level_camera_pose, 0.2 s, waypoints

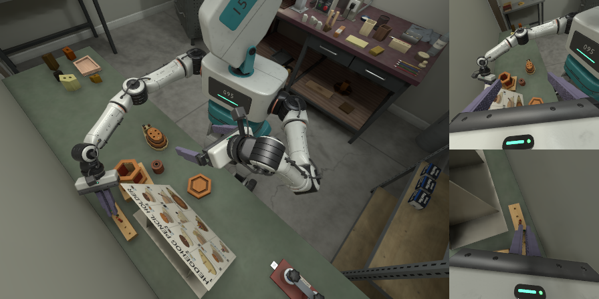R -376 855 243, 17 84 -51, -95 0 -32, 8. L -40 523 368, -59 60 54, 72 9 69, 128. Base. Camera 1789, 6 84 54, 100 -7 0
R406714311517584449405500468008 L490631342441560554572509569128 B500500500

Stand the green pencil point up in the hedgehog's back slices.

R406707311517584449405500468000
